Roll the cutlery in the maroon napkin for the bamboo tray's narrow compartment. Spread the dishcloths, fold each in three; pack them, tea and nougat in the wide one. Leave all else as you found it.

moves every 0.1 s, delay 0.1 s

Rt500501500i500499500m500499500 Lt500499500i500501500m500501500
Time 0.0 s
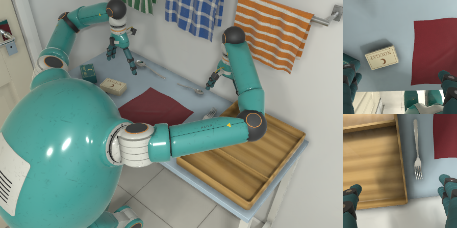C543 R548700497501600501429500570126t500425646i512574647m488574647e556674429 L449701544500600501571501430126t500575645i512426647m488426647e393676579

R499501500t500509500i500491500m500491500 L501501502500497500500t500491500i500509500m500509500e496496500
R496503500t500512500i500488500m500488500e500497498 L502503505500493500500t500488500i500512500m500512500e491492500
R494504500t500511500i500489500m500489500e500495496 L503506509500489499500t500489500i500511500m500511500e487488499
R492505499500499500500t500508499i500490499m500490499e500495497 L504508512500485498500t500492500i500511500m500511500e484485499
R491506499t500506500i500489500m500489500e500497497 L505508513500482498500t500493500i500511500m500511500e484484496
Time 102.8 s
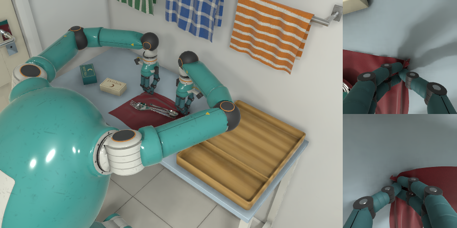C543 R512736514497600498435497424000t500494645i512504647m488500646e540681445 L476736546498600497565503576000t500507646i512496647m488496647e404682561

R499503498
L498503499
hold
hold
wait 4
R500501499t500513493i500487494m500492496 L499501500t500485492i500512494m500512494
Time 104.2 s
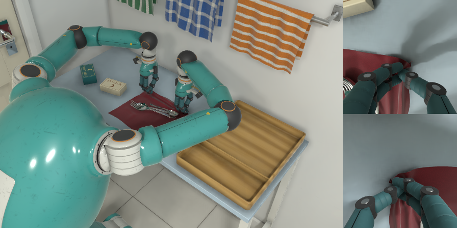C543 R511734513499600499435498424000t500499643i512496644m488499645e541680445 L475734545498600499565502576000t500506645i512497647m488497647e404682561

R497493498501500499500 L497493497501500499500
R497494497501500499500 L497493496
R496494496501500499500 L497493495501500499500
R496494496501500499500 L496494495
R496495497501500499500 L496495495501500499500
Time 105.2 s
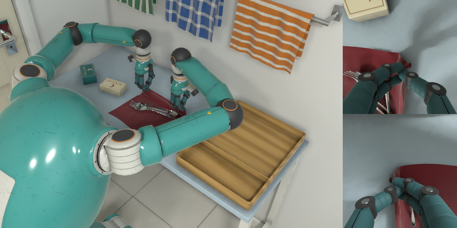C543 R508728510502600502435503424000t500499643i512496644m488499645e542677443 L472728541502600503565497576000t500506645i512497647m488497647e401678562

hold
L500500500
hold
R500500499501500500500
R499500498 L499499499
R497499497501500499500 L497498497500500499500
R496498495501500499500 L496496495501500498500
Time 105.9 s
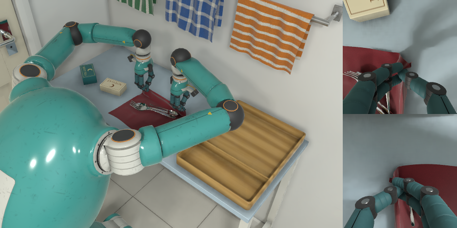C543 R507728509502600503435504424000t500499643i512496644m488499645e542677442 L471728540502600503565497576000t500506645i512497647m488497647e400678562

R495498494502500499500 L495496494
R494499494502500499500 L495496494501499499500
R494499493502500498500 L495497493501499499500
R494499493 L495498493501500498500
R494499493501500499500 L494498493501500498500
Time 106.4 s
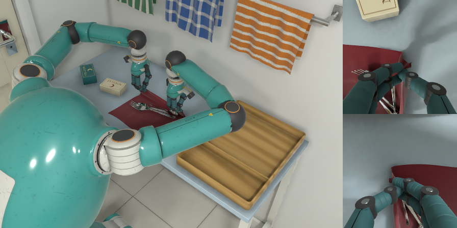C543 R504727506505600506435508424000t500499643i512496644m488499645e543676440 L469726537505600505564493576000t500506645i512497647m488497647e398677562

R494500493502500499500 L494499493501500499500
R494501494 L494500494502500500500
R495501494501500499500 L494501494
R495500493 L494500493501500499500
R494501493501500499500t500496502i500507503m500504501 L494500493
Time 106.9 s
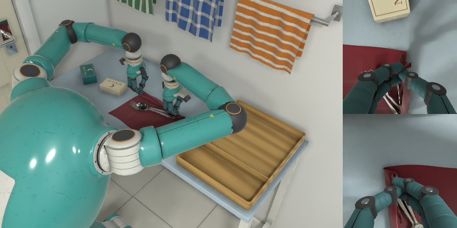C543 R501727503507599509436512424000t500499643i512496644m488499645e544676438 L466726533506599508564490576000t500506645i512497647m488497647e396677563

R494501493501500499500 L494500493501500499500
R495501494i500506502m500502500 L495500493
R496501495501500499500t500501500i500503501m500498499 L496500494501500499500
R496502496t500502499i500501500m500496498 L496500496
R497501497t500503499i500501500 L497500497
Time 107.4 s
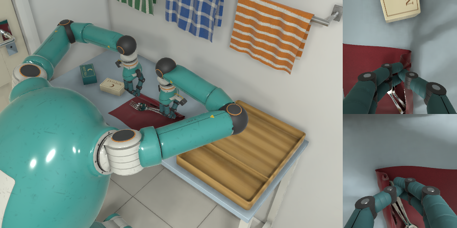C543 R498728499509599511436514425000t500499643i512498645m488503646e544676437 L463726530509599510564487576000t500506645i512497647m488497647e395677563

Rt500501500i500502500m500497499
Rt500502499i500501500
R500500500t500501499i500501500
Ri500501501
Rt500502499i500501500m500495498
Rt500504498i500499499m500494497
Rt500503499m500495498
Rt500504498m500495497
hold
Rt500503499m500495498
Rt500505497i500498499m500493497
hold
Rt500503498i500499500m500495498
Rt500505498i500498499m500494497
Rt500505497m500493497
Rt500504498m500494497
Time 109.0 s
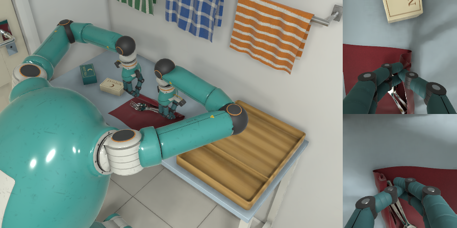C543 R498728499509599511436514425000t500500643i512498644m488502646e544676437 L462726529509599510564487576000t500506645i512497647m488497647e395677563

Rt500503499i500499500m500495498
Rt500504498i500499499m500494497
Rt500503499m500495498
Rt500501499i500501500m500496498
Rt500503498i500499500m500495498
hold
Rt500505497i500498499m500493497
Rt500504498i500499499m500494497
hold
Rt500505498i500498499
Rt500506497m500493497
Rt500505497m500494497
Rt500503499i500499500m500495498
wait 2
Rt500499500i500502501m500498499
Rt500497501i500504501m500499500
Rt500498501
Rt500502499i500501500m500496498
Rt500503499i500500499
Rt500502499i500501500
Rt500503499i500499500m500495498
Rt500504498m500494497
Rt500503499m500495498
Rt500499500i500502501m500497499
Rm500498499 L499500500
Rt500498500i500503501m500498499 L497501498
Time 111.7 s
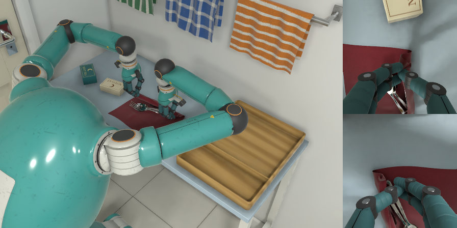C543 R498728499509599511436514425000t500500643i512498644m488503646e544676437 L462726529509599510564487576000t500506645i512497647m488497647e395677563

Rt500501499i500501500m500496498 L496503495501500500500
Rt500504498i500499499m500494497 L495504494
Rt500508496i500496498m500492496 L495504495
Ri500496498m500491496 L496504496
Rt500506497i500497499m500492497 L497505496
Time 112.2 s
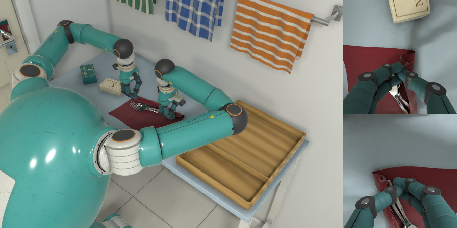C543 R498728499509599511436514425000t500500643i512498644m488502646e544676437 L460727527509599511564486575000t500506645i512497647m488497647e394677563

Ri500498499m500493497 L498504497
Rt500504498i500499499m500495497
Rt500502499i500500499m500496498
Rt500503498i500499499m500495497
Rt500506497i500497499m500492497
Rt500508496i500495498m500491496
Lm500517491
Rt500503499i500499500m500495498 Lt500486492i500511494m500510494
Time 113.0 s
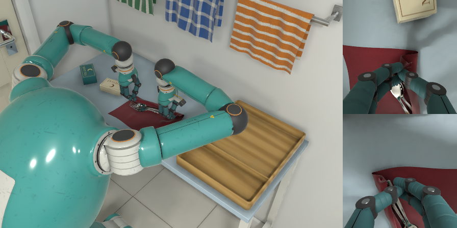C543 R498728499509599511436514425000t500500643i512498644m488502646e544676437 L459729526509599511564486575000t500506645i512497647m488497647e394678563

Rt500502499i500501500m500496498 Lt500504498i500493499m500493499
Rt500501500m500497499 Lt500520500i500478500m500478500
Rt500499500i500502501m500498499 Lt500524501i500475500m500475500
Rt500502499i500501500m500496498 Lt500520501i500480500m500480500
Rt500501499m500496498 Lt500509500i500491500m500490500
Rt500503499i500499500m500495498 Lt500502500m500497500
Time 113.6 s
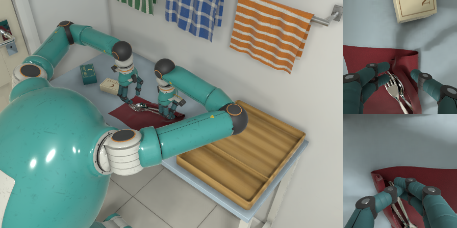C543 R498728499509599511436514425000t500500643i512498644m488502646e544676437 L459729526509599511564486575038t500528645i512473646m488474646e394678563

Rt500504498i500498499m500494497
hold
Rt500501499i500501500m500497498
Rt500502499i500501500m500496498
Rt500504498i500499499m500494497
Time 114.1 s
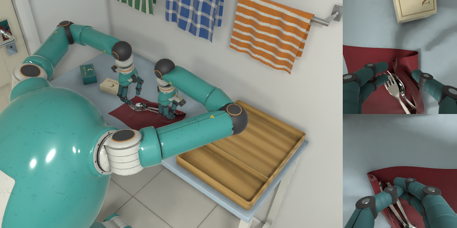C543 R498728499509599511436514425000t500500643i512498644m488502646e544676437 L459729526509599511564486575040t500529646i512472647m488473646e394678563

Rt500507496i500496498m500492496
hold
Rt500506497
Rt500507496i500496498m500492496
hold
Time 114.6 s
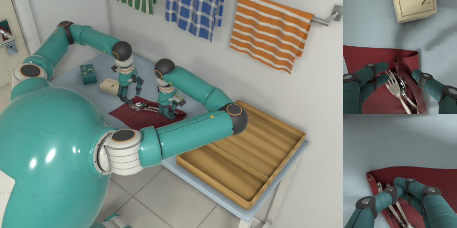C543 R498728499509599511436514425000t500500642i512498644m488502646e544676437 L459729526509599511564486575040t500529646i512472647m488473646e394678563

R499499499t500505497i500497499m500493497 L500497500
R497495496499500501500t500496500i500506501m500502499 L500491499499501500500
R494491493497500502500t500483503i500518503m500513501 L499486498498501501500
R490490490496500503500t500478503i500520503m500519501 L498486495498500501500
R488492488496500503500i500522504 L497490491498500501500
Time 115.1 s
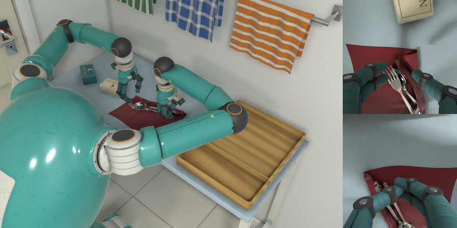C543 R496726496507599508435511424000t500497642i512501643m488507645e544675437 L459724525508599509565488575040t500529646i512472647m488473646e394676563

R488496487496500503500 L495495484498500502500
R487499487496500503500 L494499479498500503500e510495498
R486501486496500503500 L494500477497500502500
R486501485497500503500 L494502478498500502500
R487502486497500503500e500497499 L495506483499500501500
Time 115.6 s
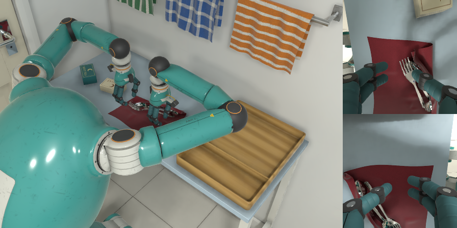C543 R488724489501600501435502424026t500478645i512521647m488521647e544674438 L456723515505600505565493576040t500529646i512472647m488473646e398674562

R489502488497500503500e500499500 L497509488
R491502491e500502501 L497511492
R494502494499500501500e500500500 L498509495
R497500498e500499500
hold
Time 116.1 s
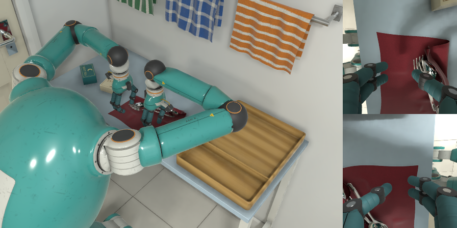C543 R484725483498600498435497424026t500478645i512521647m488521647e544674438 L454727510504600504565494576040t500529646i512472647m488473646e401677562

hold
hold
L500500500
Lt500497500i500503500m500502500
L500502497t500489500i500511500m500510500
L501503494t500496499i500503499m500503500
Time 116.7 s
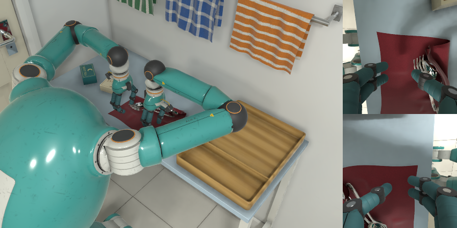C543 R483725483498600498435497424026t500478645i512521647m488521647e544674438 L454727510504600504565494576037t500527646i512473647m488473646e401677562

L501504492501500499500t500499500i500501500
L501506491t500496500i500504500m500504500
L501508492502500499500t500496500i500504500m500504500
L501510495t500496500i500505500m500504500
L500510497501500499500t500496499i500503499m500502499
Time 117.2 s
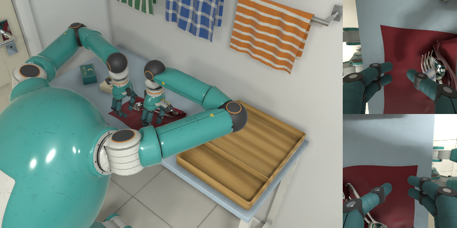C543 R483725483498600498435497424026t500478645i512521647m488521647e544674438 L455730506506600507565491575022t500520645i512480646m488480646e406679560

L500510498t500489496i500508497m500508497
L500509499t500499500i500501500m500500501
L500507500t500496499i500504500m500503500
L500504500t500505502i500497502m500498502
L500501500501500499500
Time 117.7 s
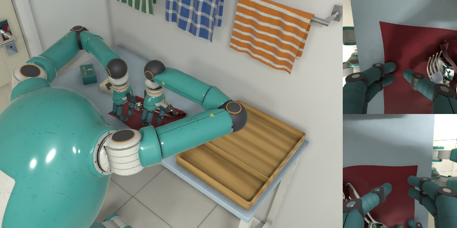C543 R483725483498600498435497424026t500478645i512521647m488521647e544674438 L455735505506600507565491575012t500514644i512485646m488484646e406682560

hold
Lt500502501
hold
hold
L500501500
hold
